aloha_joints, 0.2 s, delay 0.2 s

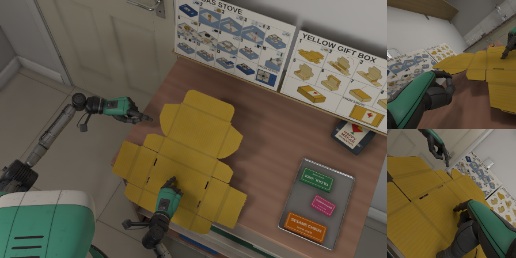R joints 11 39 -51 126 -32 -56 58, 438 -70 6, 51 -1 -86, 83 27 49, 70, tips 15 -10 122, 15 106 123, 6 44 74, -10 40 66, -22 39 60. L joints 43 30 -22 65 107 -64 -75, 616 161 74, 23 -55 -80, -35 72 -60, 0, tips 32 -78 94, 29 -110 122, 5 -40 64, -10 -37 59, -22 -38 55. Torso joints 242. Base. Camera -6 -404 1437, 44 23 -87, 45 -89 -2
[0.759, 0.531, -0.382, 1.141, 1.861, -1.116, -1.316, 0.00, 0.032, -0.078, 0.094, 0.029, -0.110, 0.122, 0.005, -0.040, 0.064, -0.010, -0.037, 0.059, -0.022, -0.038, 0.055, 0.183, 0.688, -0.892, 2.207, -0.556, -0.983, 1.008, 0.73, 0.015, -0.010, 0.122, 0.015, 0.106, 0.123, 0.006, 0.044, 0.074, -0.010, 0.040, 0.066, -0.022, 0.039, 0.060, 0.242, 0.000, 0.000, 0.000]

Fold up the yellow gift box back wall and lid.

[0.935, 0.396, -0.381, 0.745, 1.896, -1.248, -1.572, 0.00, 0.033, -0.078, 0.094, 0.029, -0.109, 0.121, 0.005, -0.040, 0.064, -0.010, -0.037, 0.059, -0.022, -0.038, 0.055, 0.182, 0.686, -0.893, 2.197, -0.567, -0.974, 1.013, 0.57, 0.015, -0.007, 0.123, 0.016, 0.102, 0.124, 0.006, 0.044, 0.074, -0.010, 0.040, 0.067, -0.021, 0.040, 0.060, 0.242, 0.000, 0.000, 0.000]
